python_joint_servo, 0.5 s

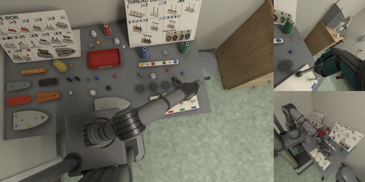R joints 88 28 17 103 -20 15 13, 220 -486 170, 0 2 -100, 32 -95 -2, 4, tips 11 32 103, 18 46 105, 3 50 105. Torso joints 596. Base. Camera 60 -174 1095, 19 -3 -98, -15 -99 0
arm.servo_j([1.537, 0.495, 0.296, 1.794, -0.350, 0.255, 0.235])
arm.gripper.move(0.004)
arm.move_thumb(0.011, 0.032, 0.103)
arm.move_index(0.018, 0.046, 0.105)
arm.move_middle(0.003, 0.050, 0.105)
torso.move(0.596)
base.move(0.000, 0.000, 0.000)

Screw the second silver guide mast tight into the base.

arm.servo_j([0.767, 0.727, -0.414, 1.444, -0.454, 0.932, 1.637])
arm.gripper.move(0.000)
arm.move_thumb(0.016, 0.045, 0.098)
arm.move_index(0.017, 0.037, 0.101)
arm.move_middle(0.004, 0.042, 0.102)
